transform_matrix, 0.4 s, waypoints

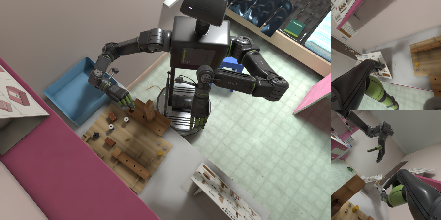R 392 -309 300, 48 54 -70, 23 69 69, 2, tips 15 35 124, 16 59 125, 7 45 63, -10 43 56, -22 41 51. L 427 -4 352, 0 0 -100, -100 0 0, 96, tips 15 12 123, 21 -106 124, 4 -106 125, -13 -107 122, -28 -104 102. Base. Camera 762 -107 1261, -36 -3 -93, -11 99 1
right matrix: -0.847 0.234 0.477 0.392 0.492 0.685 0.537 -0.309 -0.202 0.690 -0.695 0.300; gripper: 0.002; thumb: 0.015 0.035 0.124; index: 0.016 0.059 0.125; middle: 0.007 0.045 0.063; ring: -0.010 0.043 0.056; little: -0.022 0.041 0.051
left matrix: 0.000 -1.000 -0.002 0.427 -1.000 0.000 0.001 -0.004 -0.001 0.002 -1.000 0.352; gripper: 0.096; thumb: 0.015 0.012 0.123; index: 0.021 -0.106 0.124; middle: 0.004 -0.106 0.125; ring: -0.013 -0.107 0.122; little: -0.028 -0.104 0.102
base: 0.000 0.000 0.000

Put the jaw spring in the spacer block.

right matrix: -0.862 -0.162 0.480 0.359 0.164 0.807 0.567 -0.304 -0.480 0.568 -0.669 0.295; gripper: 0.000; thumb: 0.015 0.041 0.122; index: 0.017 0.052 0.123; ring: -0.011 0.042 0.056
left matrix: 0.000 -1.000 -0.002 0.426 -1.000 0.000 0.001 -0.004 -0.001 0.002 -1.000 0.352
